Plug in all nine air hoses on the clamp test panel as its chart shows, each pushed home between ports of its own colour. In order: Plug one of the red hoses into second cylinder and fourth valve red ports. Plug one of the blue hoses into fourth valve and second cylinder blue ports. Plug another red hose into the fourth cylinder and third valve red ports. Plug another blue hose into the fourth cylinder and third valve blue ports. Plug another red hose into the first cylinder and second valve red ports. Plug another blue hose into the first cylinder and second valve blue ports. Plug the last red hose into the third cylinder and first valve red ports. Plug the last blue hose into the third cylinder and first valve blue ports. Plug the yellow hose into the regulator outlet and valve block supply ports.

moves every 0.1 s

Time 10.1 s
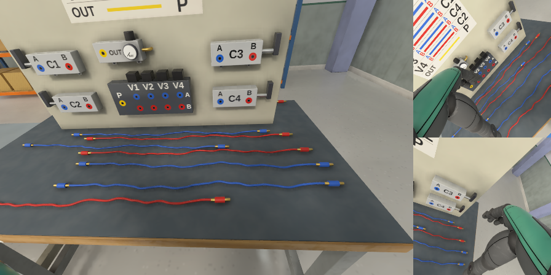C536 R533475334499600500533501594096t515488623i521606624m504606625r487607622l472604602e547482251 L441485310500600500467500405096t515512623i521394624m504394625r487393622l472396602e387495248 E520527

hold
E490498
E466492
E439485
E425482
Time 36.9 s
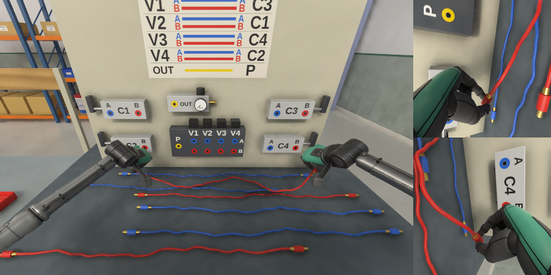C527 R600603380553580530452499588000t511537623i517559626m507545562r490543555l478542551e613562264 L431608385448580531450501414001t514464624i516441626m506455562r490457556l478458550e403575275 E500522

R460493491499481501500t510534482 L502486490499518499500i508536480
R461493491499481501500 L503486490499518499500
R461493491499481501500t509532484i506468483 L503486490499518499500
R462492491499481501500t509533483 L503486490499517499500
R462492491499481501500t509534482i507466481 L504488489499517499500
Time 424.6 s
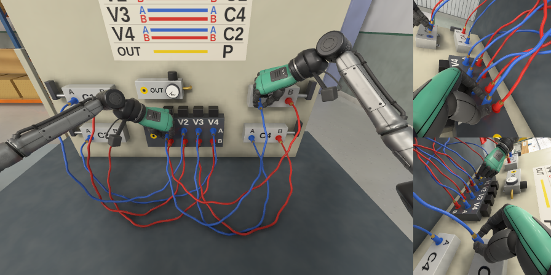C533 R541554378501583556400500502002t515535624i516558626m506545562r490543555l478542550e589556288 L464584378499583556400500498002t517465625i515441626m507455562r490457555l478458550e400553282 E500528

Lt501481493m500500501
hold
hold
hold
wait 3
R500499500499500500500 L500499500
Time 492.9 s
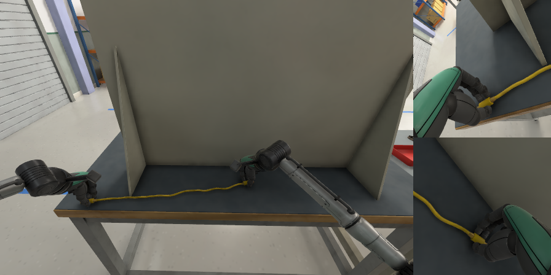C532 R536621362506600498475504597012t515533625i524561626m507560626r490540566l478539560e587587271 L403622341495600496518497402012t515469625i524442627m506442626r490460567l478461560e374549245 E500528

Rt502519493i499493497m499491496r500500497 Lt502478492i498508496m500506496
Rt502521492i499491497m499490496l501500497 Li498509496m500508496r500500497l501500497
R500502499i499490497r500500497 Lt503480492i498510496m499509496r500500497l501500497
R500500498t501519493r500500497l501500497 L500501499t503481493i498511496r500500497
R500494497 L500494498r500500497l500500498
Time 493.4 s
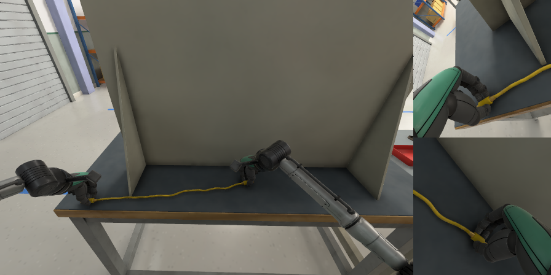C532 R536621361506600497475504597009t516536624i524560625m506560625r490540562l479539556e587587271 L403622341495600495518496402009t515465624i524441625m506441625r490460562l479461555e374549245 E500528

R501486496r500500497l500500498 L501485498r500500497l500500498
R502473494t502519493r500501497l500500498 L504471498500501500500
R503463491 L508460497500502500500r500499497l500499498
R506456489501501500500i498491497r500501497l500501498 L513453497500505500500
R509455487 L516451498500507499500
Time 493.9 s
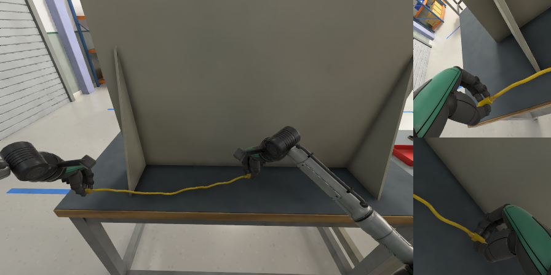C533 R537609358507600498475504597009t515536624i524560625m506560625r490541559l479539553e590584271 L406609340495600495516496401009t515465624i524441626m506441625r490460558l479460553e373546242 E500528

R511454487 L520451499500507498500
R512453487500501500500r500501499l500501499 L523452500501507498500t502481493r500499499l500499499e501490506
R513454487501501500500 L526454500501508499500
R515454487501501500500 L528454500501508499500
R516455486500501500500r499501499l500501499 L530456500500507498500r499499499
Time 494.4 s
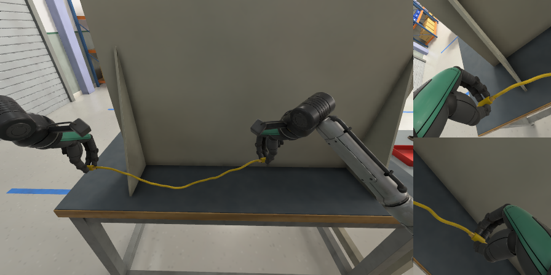C532 R544583351507600500477501597009t515536624i523560625m506560625r490542557l478541551e596577273 L419581340497600498501498400009t515465624i524442626m506441625r490459557l478459551e374542245 E500528

R517455486500501500500 L530456502500507498500
R518456487500501500500 L531458502500507499500
R519457487500501500500e511478504 L531459502501507499500
R518461488500501500500e517473501 L530463502501507499500
R516466489501501500500e520471497 L526469501501506499500
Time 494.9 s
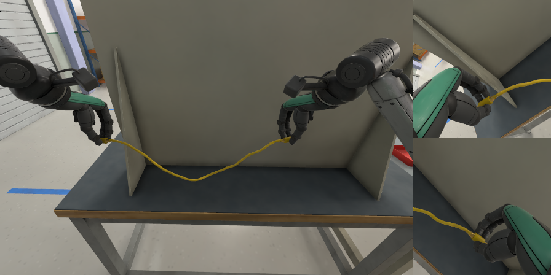C532 R553562344507600501479500598009t515536624i523560625m506560625r490543556l478542551e602567275 L434561341498600499489499401009t515465624i524442626m506441625r490458556l478459551e378539257 E500528

R512475491e517475495 L520477501500504499500
R508483494500501500500e513479495 L513484501500503499500
R504492498 L506492501
hold
R499499500
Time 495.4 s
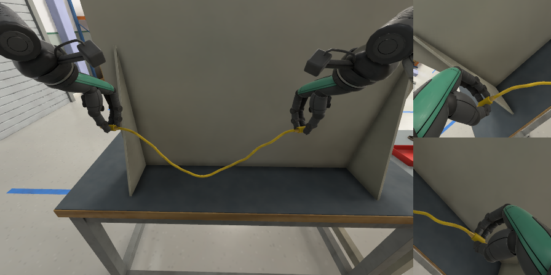C532 R558553341507600502480500598009t515536624i523560625m506560625r489543556l478542551e607558273 L441552341499600500483500401009t515465624i524442626m506441625r490458556l478459551e381538263 E500528

hold
hold
hold
B500502500
B500506498
B499513496
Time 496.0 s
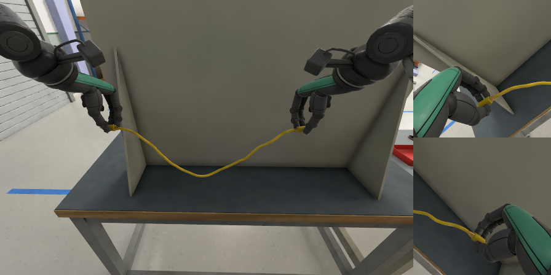C532 R557552341507600501480500598009t515536624i523560625m506560625r489543556l478542551e606558273 L441552341499600500483500401009t515465624i524442626m506441625r490458556l478459551e381538263 E500528

B499519494
B499525492
B498530490
L499500500 B498536488
B498541487
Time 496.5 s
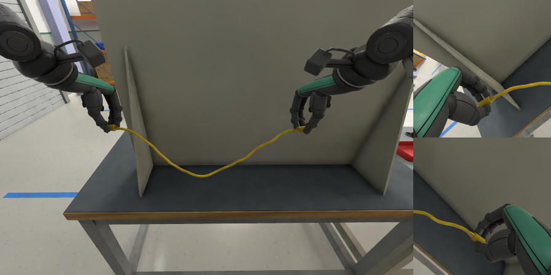C533 R557552341507600501480500598009t515536624i523560625m506560625r489543556l478542551e605558272 L441552341499600500483500401009t515465624i524442626m506441625r490458556l478459551e379538263 E500528

B498546486
B498549484
B498553483
B497556482
B497558481
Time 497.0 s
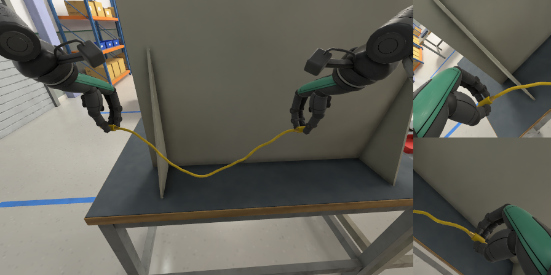C533 R557552341507600501480500598009t515536624i523560625m506560625r489543556l478542551e607558273 L441552341499600500483500401009t515465624i524442626m506441625r490458556l478459551e381538262 E500528

B497559481
B498561481
B498562480
B497561480
B497560481
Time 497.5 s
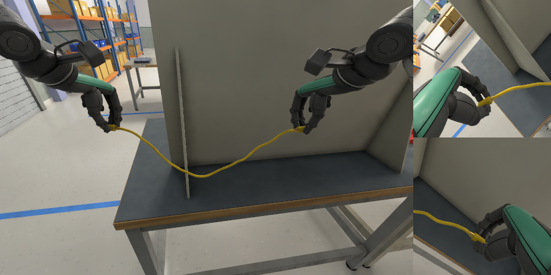C532 R557552341507600502480500598009t515536624i523560625m506560625r489543556l478542551e604558272 L441552341499600500483500401009t515465624i524442626m506441625r490458556l478459551e378538263 E500528

B498558481
B498556482
B497553483
Rt501518493i498490496r500501500 B497550484
B498546485
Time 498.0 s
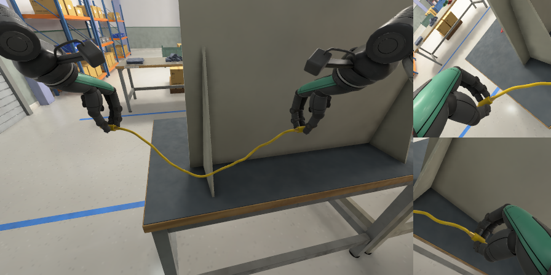C533 R558552341507600501480500598009t515536624i523560625m506560625r490543556l478542551e607558273 L441552341499600500483500401009t515465624i524442626m506441625r490458556l478459551e382538262 E500528

B498541487
B498536488
B498531490
B499526492
B499520494
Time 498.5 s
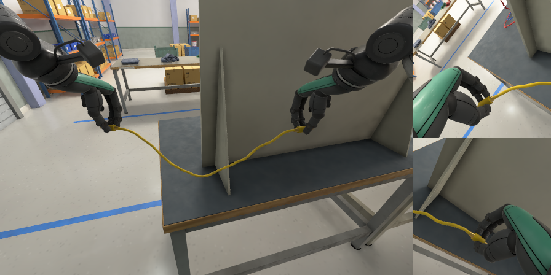C532 R558552341507600502480500598009t515536624i523560625m506559625r490543556l478542551e608558273 L441552341499600500483500401009t515465624i524442626m506441625r490458556l478459551e382538263 E500528

B499514496
B500507498
B500503498
B500503497
B500507495
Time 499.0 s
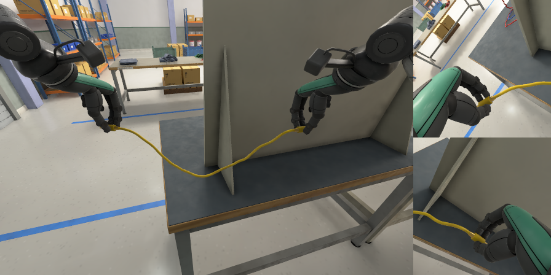C533 R557552341507600501480500598009t515536624i523560625m506559625r490543556l478542551e607558273 L441552341499600500483500401009t515465624i524442626m506441625r490458556l478459551e381538263 E500528

B500511492
B500516489
B500520487
B501524484
R500500500 B501527481
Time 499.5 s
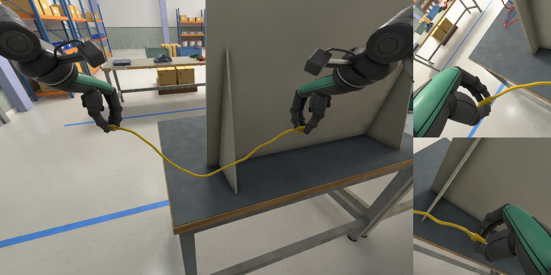C532 R557552341507600502480500598009t515536624i523560625m506559625r490543556l478542551e607558273 L441552341499600500483500401009t515465624i524442626m506441625r490458556l478459551e381538263 E500528

B501531478
B500534475
B501538473
B501541471
B501545469
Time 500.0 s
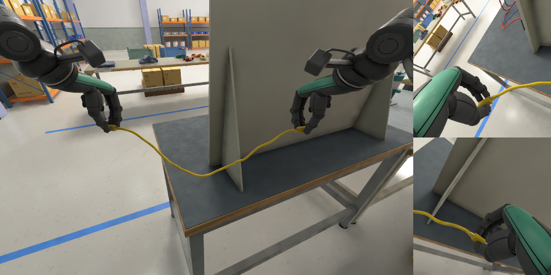C532 R558552341507600502480500598009t515536624i523560625m506559625r490543556l478542551e607558273 L441552341499600500483500401009t515465624i524442626m506441625r490458556l478459551e381538263 E500528

B501548467
B502550464
B502552462
B502555461
B502558460
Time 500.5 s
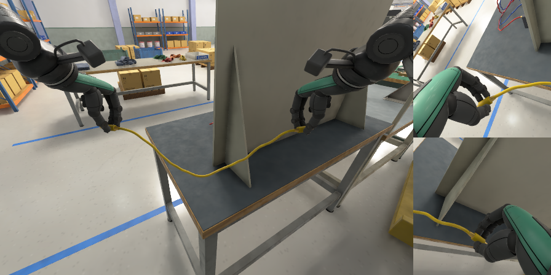C532 R558553341507600502480500598009t515536624i523560625m506559625r490543556l478542551e607558273 L441552341499600500483500401009t515465624i524442626m506441625r490458556l478459551e381538263 E500528

B502560459
B502561457
B503562456
B503563455
B503565455
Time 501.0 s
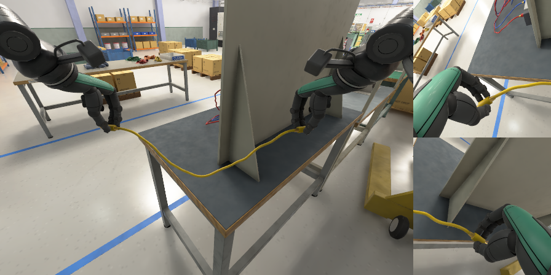C532 R558552341507600502480500598009t515536624i523560625m506559625r490543556l478542551e607558273 L441552341499600500483500401009t515465624i524442626m506441625r490458556l478459551e381538263 E500528

B503565454
B503566454
B502566454
B502566454
B503565454
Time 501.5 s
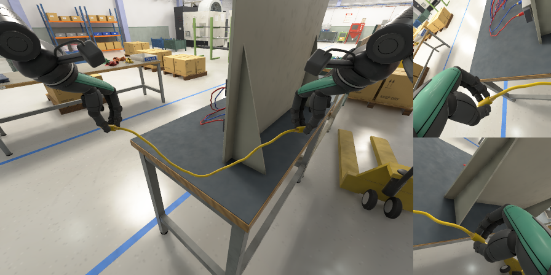C532 R558552341507600502480500598009t515536624i523560625m506559625r490543556l478542551e607558273 L441552341499600500483500401009t515465624i524442626m506441625r490458556l478459551e381538263 E500528

B503565454
B503564455
B502563456
B502562457
B502560457
